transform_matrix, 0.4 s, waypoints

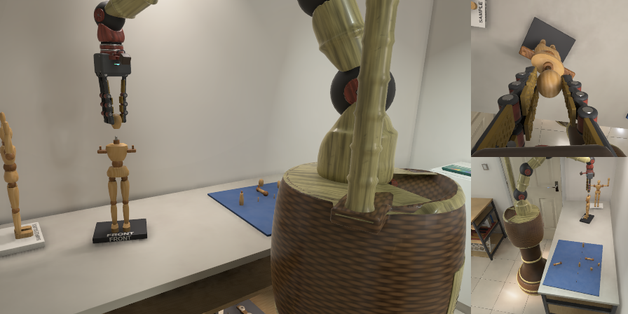R 720 82 1199, 0 -1 -100, -20 -98 1, 30. Base. Camera -144 776 1341, 52 -82 -24, -84 -54 3
matrix: 0.979 -0.205 0.002 0.720 -0.205 -0.979 -0.012 0.082 0.004 0.012 -1.000 1.199; gripper: 0.030
base: 0.000 0.000 0.000

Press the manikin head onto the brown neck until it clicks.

matrix: 0.979 -0.205 0.001 0.722 -0.205 -0.979 -0.013 0.083 0.004 0.013 -1.000 1.183; gripper: 0.000
base: 0.000 -0.001 0.000
